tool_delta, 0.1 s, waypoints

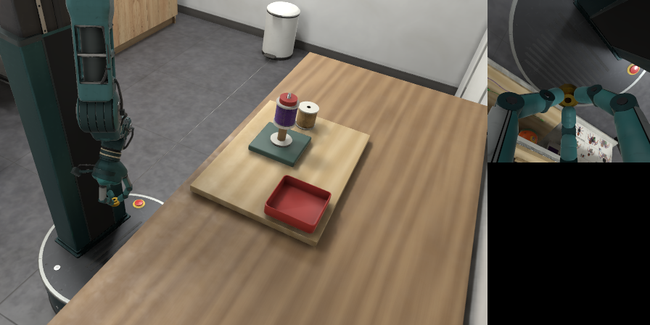R -321 973 917, 0 100 0, 32 0 95, 16, tips 0 -16 150, 14 8 151, -15 9 151. Base. Camera 1520, 6 65 76, 100 -9 0

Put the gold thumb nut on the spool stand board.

R500500478500500500485t500506497i488493493m513492492 B500500500
